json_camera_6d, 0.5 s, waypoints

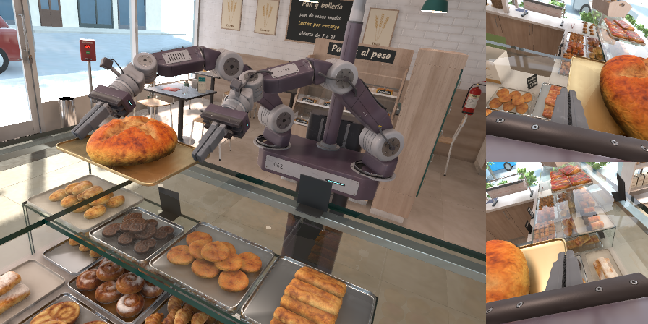R -402 -73 810, -47 74 -48, -86 -29 41, 2. L -101 -17 760, -47 72 -50, -87 -28 41, 2. Camera 400, 10 -91 -40
{"right": {"position": [-0.402, -0.073, 0.810], "rotation": [-0.170, -0.610, -0.774, -0.864, -0.285, 0.415], "gripper": 0.002}, "left": {"position": [-0.101, -0.017, 0.760], "rotation": [-0.158, -0.634, -0.757, -0.866, -0.279, 0.414], "gripper": 0.002}}

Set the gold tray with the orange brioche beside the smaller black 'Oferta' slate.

{"right": {"position": [-0.260, -0.049, 0.672], "rotation": [-0.190, -0.619, -0.762, -0.850, -0.285, 0.444], "gripper": 0.000}, "left": {"position": [0.038, 0.011, 0.613], "rotation": [-0.167, -0.642, -0.748, -0.849, -0.292, 0.440], "gripper": 0.000}}
